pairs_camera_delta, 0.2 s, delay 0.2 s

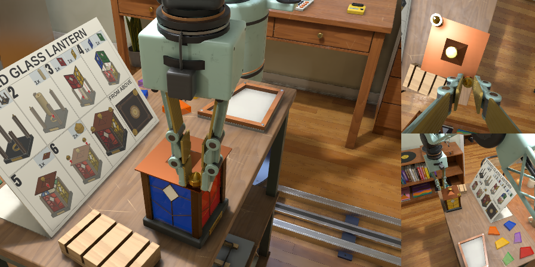R -7 60 642, 1 80 60, 96 17 -24, 23. Camera 1472, -1 -80 -60

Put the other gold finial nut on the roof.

position x=+0 y=+4 z=+3 grip=-23
